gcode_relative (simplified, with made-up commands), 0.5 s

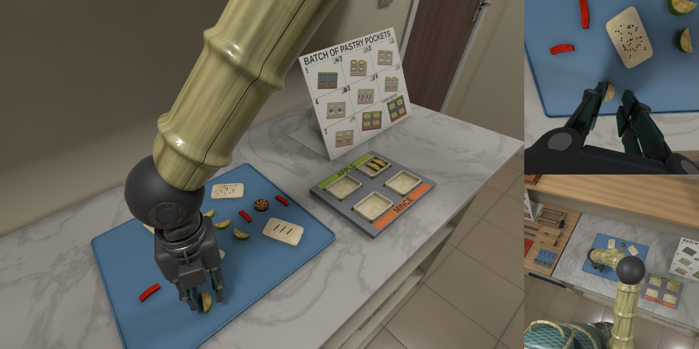R 590 146 58, 0 1 -100, -30 -95 -1, 29. Base. Camera 333 174 499, 64 -41 -65, -57 -82 -6

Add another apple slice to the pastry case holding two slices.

G91 G1 X1.4 Y2.7 Z-22.7 A-0.1 B0.0 C0.0 S29.1
